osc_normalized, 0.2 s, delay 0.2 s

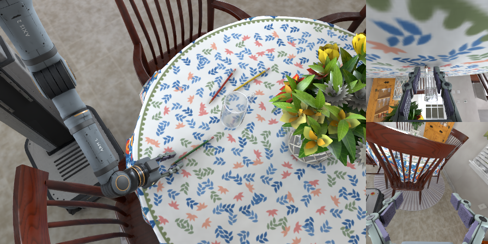R 599 -325 263, 30 82 -48, 95 -20 26, 106. L 469 347 21, 0 79 -61, -100 0 0, 32. Camera 716 248 997, -33 19 -93, 56 83 -3

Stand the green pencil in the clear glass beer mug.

[0.000, 0.000, 0.000, 0.000, 0.000, 0.000, -1.00, -0.002, -0.001, 0.002, 0.007, -0.004, 0.002, 0.58]
